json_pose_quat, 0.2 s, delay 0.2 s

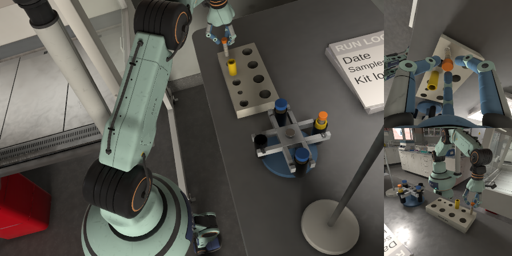R 313 579 125, 0 0 -100, 100 -1 0, 31, tips 0 -24 146, 20 12 146, -20 12 146. Base. Camera 242 -296 874, -11 57 -82, 97 -13 -22
{"arm": {"position": [0.313, 0.579, 0.125], "rotation": [0.001, -0.711, -0.703, -0.002], "gripper": 0.031, "thumb": [0.000, -0.024, 0.146], "index": [0.020, 0.012, 0.146], "middle": [-0.020, 0.012, 0.146]}, "base": [0.000, 0.000, 0.000]}

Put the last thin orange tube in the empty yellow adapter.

{"arm": {"rotation": [0.001, -0.710, -0.704, -0.001], "gripper": 0.021, "thumb": [0.000, -0.018, 0.147], "index": [0.017, 0.010, 0.147], "middle": [-0.016, 0.010, 0.146]}}
